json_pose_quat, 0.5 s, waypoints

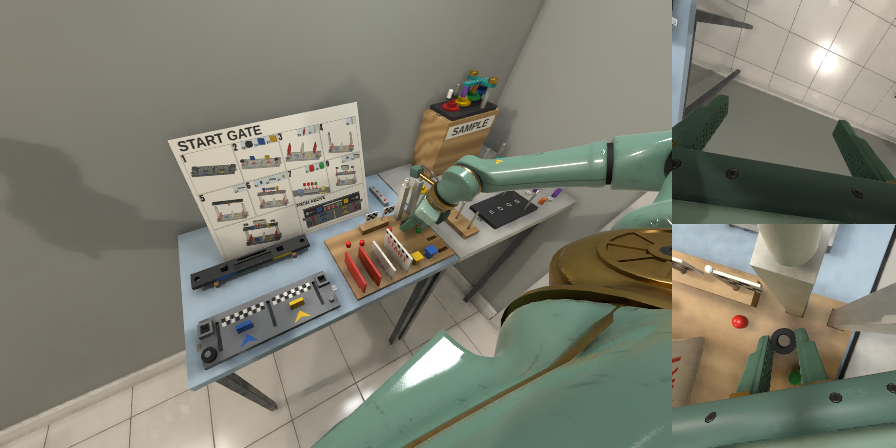R 410 -470 28, 38 14 -91, 35 -94 0, 25. L 474 338 250, 0 0 -100, 0 100 0, 110. Base. Camera 155 -46 530, 54 -39 -74, -58 -81 0
{"right": {"position": [0.410, -0.470, 0.028], "rotation": [0.038, -0.963, -0.173, -0.205], "gripper": 0.025}, "left": {"position": [0.474, 0.338, 0.250], "rotation": [0.000, 0.000, -1.000, 0.000], "gripper": 0.110}, "base": [0.000, 0.000, 0.000]}

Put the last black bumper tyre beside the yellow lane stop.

{"right": {"position": [0.409, -0.465, 0.059], "rotation": [0.039, -0.961, -0.179, -0.205], "gripper": 0.000}}
